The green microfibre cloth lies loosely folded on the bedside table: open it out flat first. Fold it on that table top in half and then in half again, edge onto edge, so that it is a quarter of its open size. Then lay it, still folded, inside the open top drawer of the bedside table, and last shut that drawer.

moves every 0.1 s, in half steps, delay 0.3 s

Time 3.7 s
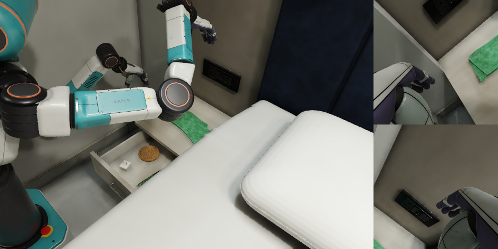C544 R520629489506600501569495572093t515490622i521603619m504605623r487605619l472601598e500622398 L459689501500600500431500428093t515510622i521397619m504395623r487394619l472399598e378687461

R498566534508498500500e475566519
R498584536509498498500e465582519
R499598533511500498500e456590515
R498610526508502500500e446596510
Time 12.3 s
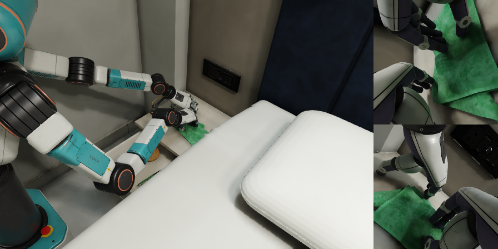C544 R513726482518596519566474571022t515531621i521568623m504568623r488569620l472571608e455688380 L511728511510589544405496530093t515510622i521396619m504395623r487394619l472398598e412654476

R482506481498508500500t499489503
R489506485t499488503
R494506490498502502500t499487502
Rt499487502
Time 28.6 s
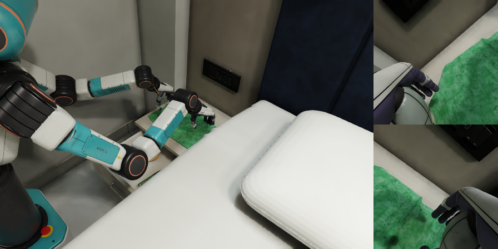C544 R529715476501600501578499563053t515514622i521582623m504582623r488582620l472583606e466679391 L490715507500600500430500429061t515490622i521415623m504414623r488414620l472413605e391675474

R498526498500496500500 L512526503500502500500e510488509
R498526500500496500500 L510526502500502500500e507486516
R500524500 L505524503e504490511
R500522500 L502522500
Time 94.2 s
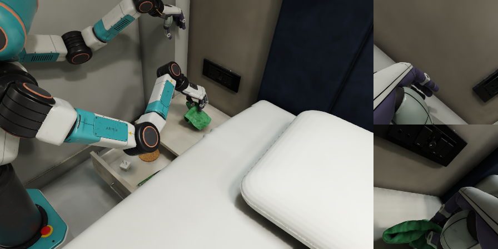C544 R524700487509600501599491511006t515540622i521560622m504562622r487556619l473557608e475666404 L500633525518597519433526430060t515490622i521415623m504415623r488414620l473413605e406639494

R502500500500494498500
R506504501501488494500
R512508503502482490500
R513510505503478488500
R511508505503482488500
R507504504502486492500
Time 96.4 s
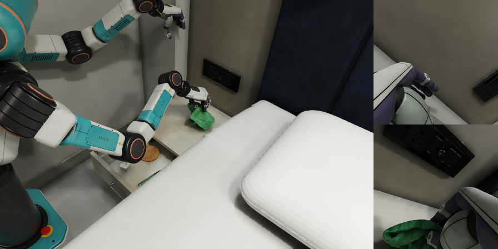C544 R528702489518598506594481529005t516541622i521560622m504562622r487556619l473557608e462676405 L500633525518597519433526430060t515490622i521415623m504415623r488414620l473413605e406639494

hold
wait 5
R500502498501498494500
R499506494505496489500e506510475
R498512489506492483500e513514454
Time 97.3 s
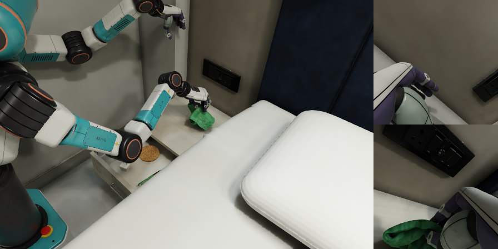C544 R528702489518598506594481529005t516541622i521560622m504562622r487556619l473557608e460677406 L500633525518597519433526430060t515490622i521415623m504415623r488414620l473413605e406639494

R499518485509490477500e513518441
R494526482510490476500e500524438
R486530478510490476500
R479532475509494477500
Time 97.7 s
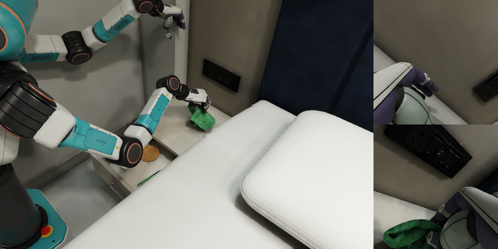C544 R528704487528596510590471532005t516541621i521560622m504562622r487556619l473557608e462680397 L500633525518597519433526430060t515490622i521415623m504415623r488414620l473413605e406639494

R472536469508496481500
R466538468507498485500
R467538466505500487500
R466536468505500489500
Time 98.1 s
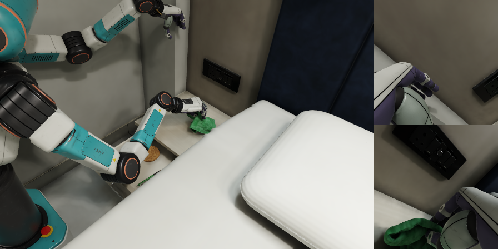C544 R526710483542589518582455535005t516541621i521560622m504562622r487556619l473557608e459684388 L500633525518597518433526430060t515490622i521415623m504415623r488414620l473413605e406639494

R468534468504500491500
R467526472e478510468
R467520474500500498500e482506471
R468516476e481506473
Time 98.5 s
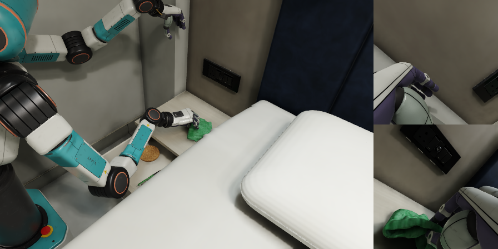C544 R518719475551583522576444533005t516541621i521561622m504562622r487556619l473557608e449690376 L500633525518597518433526430060t515490622i521415623m504415623r488414620l473413605e406639494

R472514477e483506478
R479510483e488504483
R486504491
hold
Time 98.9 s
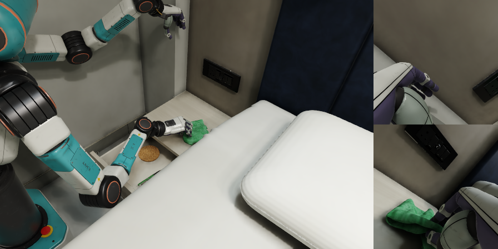C544 R512723470552582523575443533005t516541621i521561622m504562622r487556619l473557608e446691371 L500633525518597519433526430060t515490622i521415623m504415623r488414620l473413605e406639494

R498500498
hold
hold
hold
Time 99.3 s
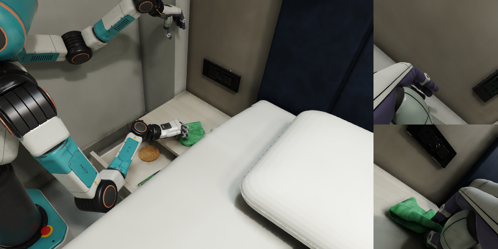C544 R509725468552582523575443533005t516541621i521561622m504562623r487556619l473557608e444692369 L500633525518597519433526430060t515490622i521415623m504415623r488414620l473413605e406639494

Rt501510496
Rt500503498i500496499m501502500r500505501l499505501
R500498500t499489500i500507500m500508500r500511501l498513501
Rt499480501i500513501m500512501r501515500l500514500
Rt500479501i500514500m500511500l501514499
Ri500509500m500506500r500508499
Rt500494500r500506500l500506499
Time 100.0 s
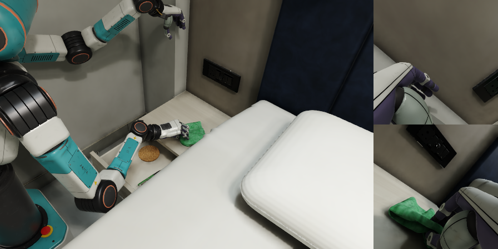C544 R509725468552582523575443533013t515537621i521564623m504567623r487563620l471565608e444692369 L500633525518597519433526430060t515490622i521415623m504415623r488414620l473413605e406639494

Rt500495500
Rt500495501
R498498500
R498496500t500494501
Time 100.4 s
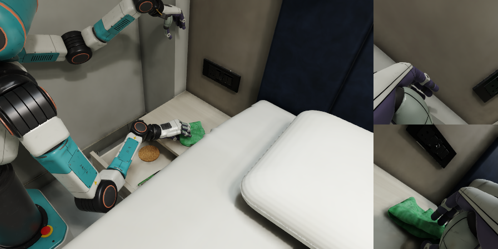C544 R509725468552582523575443533037t515523621i521575623m504575623r488574620l472576607e444692369 L500633525518597519433526430060t515490622i521415623m504415623r488414620l473413605e406639494

R496496499
R495494497500502500500t499495501
R487492495500504500500
R481488492500506502500
R474488490500508502500t500502500
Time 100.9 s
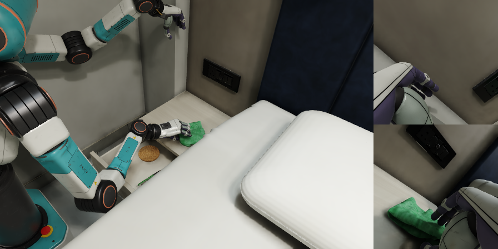C544 R509724468552582523575443533040t515520622i521575623m504575623r488575620l472577607e444692368 L500633525518597519433526430060t515490622i521415623m504415623r488414620l473413605e406639494

R472486487499510504500
R478484487498510510500t500503499
R489480487496510516500
R503476488495510521500e508500512
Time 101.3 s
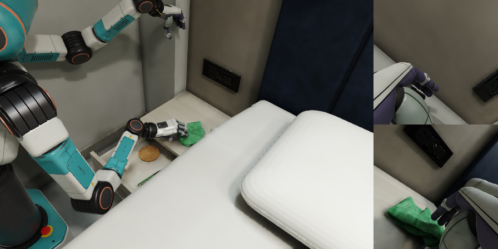C544 R504722466552583520578444529043t515517623i521575623m504575623r488575620l472577607e439693368 L500633525518597519433526430060t515490622i521415623m504415623r488414620l473413605e406639494

R513470487494510527500e529494515
R520468486492510533500e543488520
R521468488492510535500e541486526
R521470488492510533500e534488532
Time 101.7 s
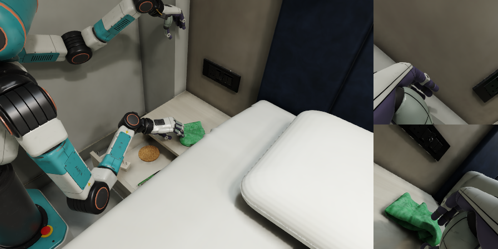C544 R502719463544589515585454525041t515520622i521575623m504575623r488575620l472577607e439694369 L500633525518597519433526430060t515490622i521415623m504415623r488414620l473413605e406639494

R522470486492512533500e528488537
R522470486492512535500e530486542
R521470488494510534500e532484540
R521474488495510532500e542478532
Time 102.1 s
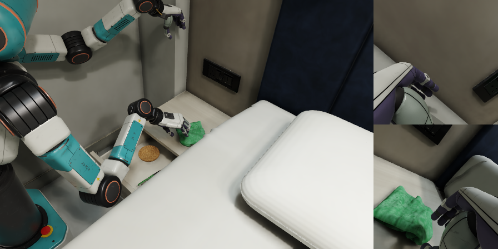C544 R505712460521598507596478519040t515520622i521575623m504575623r488575620l472577607e447691374 L500633525518597519433526430060t515490622i521415623m504415623r488414620l473413605e406639494

R519474488493510529500e550474526
R515478489495508523500e539478519
R510486494496504516500
R505494497
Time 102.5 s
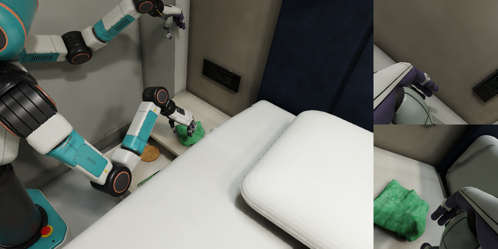C544 R509707457495600501599504512040t515520622i521575623m504575623r488575620l472577607e454687382 L500633525518597518433526430060t515490622i521415623m504415623r488414620l473413605e406639494

hold
hold
R500500502500504498500
R499504504498510498500
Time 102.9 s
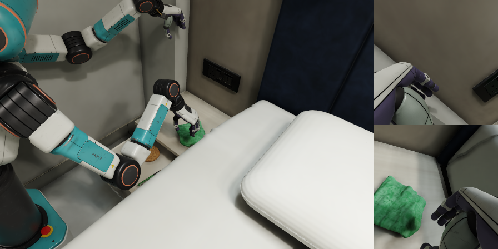C544 R511703455483598499598517508040t515520622i521575623m504575623r488575620l472577607e460684386 L500633525518597519433526430060t515490622i521415623m504415623r488414620l473413605e406639494

R496510509499516496500
R495514513500522492500e495500511
R494518515498526489500e504496511
R496520516496528489500e498496518
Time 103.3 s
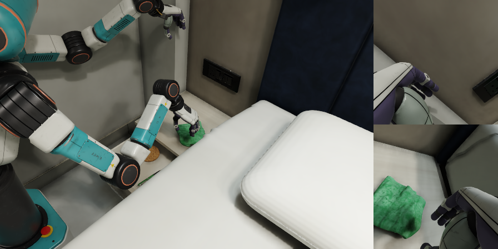C544 R511704456484599499599516504040t515520622i521575623m504575623r488575620l472577607e459684387 L500633525518597519433526430060t515490622i521415623m504415623r488414620l473413605e406639494

R494520517498530489500
R496518518498530489500
R494518517498526489500
R495516513498524491500
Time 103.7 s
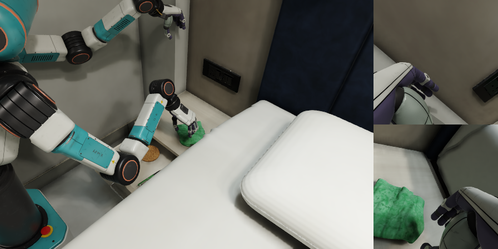C544 R510708459490600500598509485040t515520622i521575623m504575623r488575620l472577607e459684390 L500633525518597519433526430060t515490622i521415623m504415623r488414620l473413605e406639494

R498510510499518494500
R498506508501510496500
R499502504500504498500
hold
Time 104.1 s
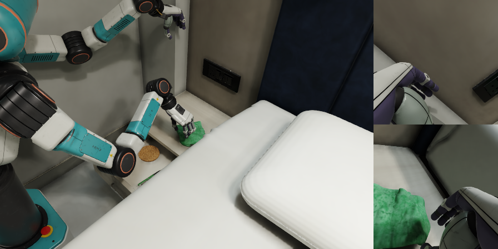C544 R509713463498600500593501463040t515520622i521575623m504575623r488575620l472577607e454683398 L500633525518597519433526430060t515490622i521415623m504415623r488414620l473413605e406639494

hold
hold
R498502500498496498500t500503500i500498500m500497500r500497500l500496500
R500504502499490496500t500502500i500500501m500499500
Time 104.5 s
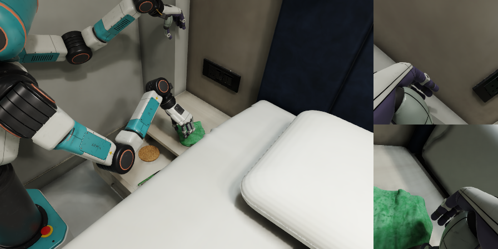C544 R510713464500600500592500460040t515520622i521575623m504575623r488575620l472577607e454683399 L500633525518597519433526430060t515490622i521415623m504415623r488414620l473413605e406639494

R501508504499480494500t501507499i500497500m500498500
R501510506498472491500t500501500i500498500m500498500
R501514506498470491500t500501500i500496499m500499500
R501516506498470491500t500504499i500495499m500498499
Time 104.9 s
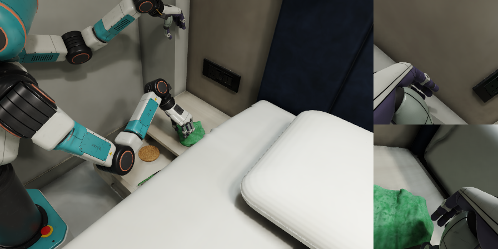C544 R510715464503600499595497468037t515522622i521574623m504574623r488573620l472574607e454684397 L500633525518597518433526430060t515490622i521415623m504415623r488414620l473413605e406639494

R501518504500474492500t500500501i500499500m501500500e515502469
R501520504499482494500t500504499i500498500m500499500e519498471
R502524500500490498500t501507499i500497500m500498500e514496483
R500524500t500498500i500502500m499500500l501498500e510498490
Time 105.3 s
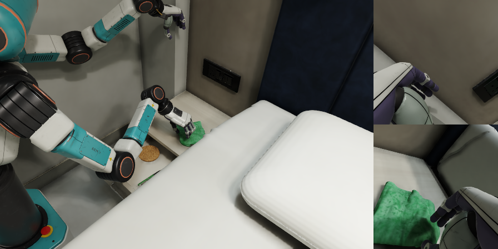C544 R510718465509600499599491487030t515525621i521570622m504572622r488572620l472573607e455685392 L500633525518597518433526430060t515490622i521415623m504415623r488414620l473413605e406639494

R498518500500500500500m500501500
R500512500
hold
hold
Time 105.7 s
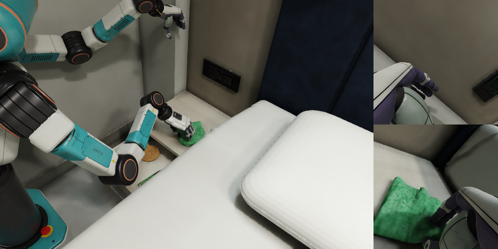C544 R510724466511599499599489494030t515526621i521570623m504571623r488572620l473572607e458685387 L500633525518597518433526430060t515490622i521415623m504415623r488414620l473413605e406639494

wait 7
Ri501501501
hold
hold
hold
hold
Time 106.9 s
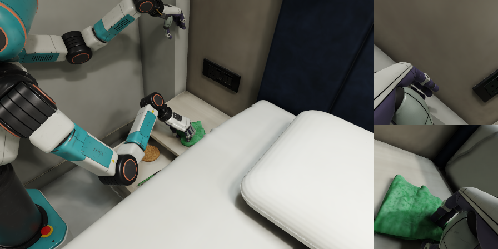C544 R510724466511599499599489494034t515523622i521572623m504572623r488572620l473572607e458685388 L500633525518597519433526430060t515490622i521415623m504415623r488414620l473413605e406639494

hold
Ri500500499
Rt500502500i499491499m500498500r500496500l500495500
Rt500504500m500496500r500494500l500493500
Ri500494500m500496500r500494500
Rt500504500i500495499m500496500r500494500l500495500
Rt500503500i500495499m500496500r500494500
Rt500504500i500495499m500496500r500494500l500497500
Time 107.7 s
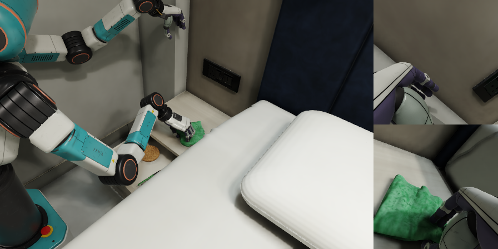C544 R510724466511599499599489494028t515525622i521566623m504570622r488569620l473568607e458685388 L500633525518597519433526430060t515490622i521415623m504415623r488414620l473413605e406639494

Rt500504500i500498500m500496500r500494500l500497500
Rt500504500m500496500r500494500
Rt500504500i500498500m500496500r500494500
Rt500504500i500497499m500496500r500494500l500498500
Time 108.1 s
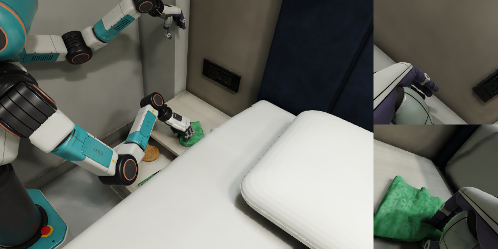C544 R510724466511599499599489494019t515529622i521562622m504565622r488562620l473563607e458685388 L500633525518597519433526430060t515490622i521415623m504415623r488414620l473413605e406639494

Rt500505500i500495499m500496500r500494500
Rt500505500i500497499m500495500r500494500l500498500
Rt499506500i500499500m500495500r500495499l500498500
Rt499506500m500495500l500498500
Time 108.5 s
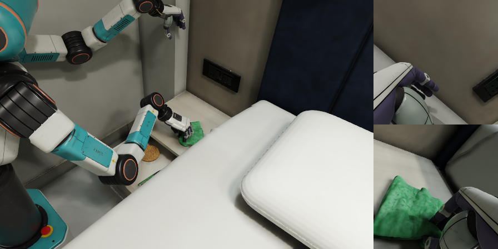C544 R510724466511599499599489494012t515533622i521560622m504560623r488554620l473560607e458685388 L500633525518597519433526430060t515490622i521415623m504415623r488414620l473413605e406639494

Rt500507499m500494499l500498500
Rt500504499i500497499m500493499r500499500l500498500
Ri500495499m500492499l500497500
Ri500496499m500497498l500497499
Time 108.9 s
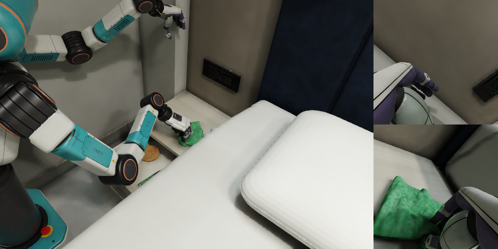C544 R510724466511599499599489494009t515535623i521560622m504558624r488548619l472557607e458685388 L500633525518597519433526430060t515490622i521415623m504415623r488414620l473413605e406639494

Ri499500500l500495499
Ri500498499l500496499
Ri500495499l500501500
Ri500497499l500499500
